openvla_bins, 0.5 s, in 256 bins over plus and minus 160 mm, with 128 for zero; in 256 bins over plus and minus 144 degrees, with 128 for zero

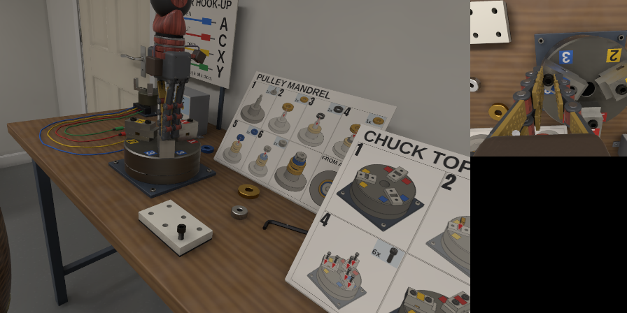R -159 -63 726, -12 91 41, -72 -36 59, 15. Camera 408, 11 -91 -41

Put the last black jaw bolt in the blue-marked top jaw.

128 128 128 128 128 128 51
